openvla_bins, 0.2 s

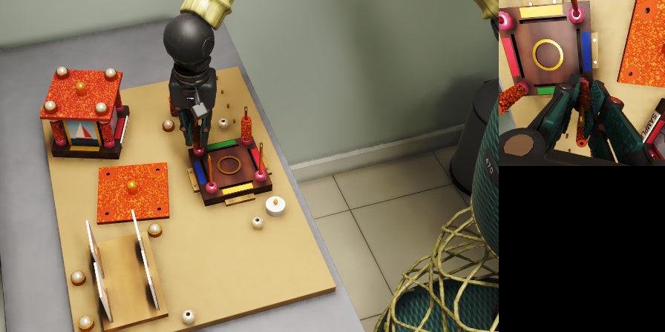R -103 -68 1330, 0 65 76, -100 -5 5, 16. Camera 1077, 0 -65 -76

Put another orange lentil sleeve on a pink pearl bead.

128 130 130 128 128 128 22
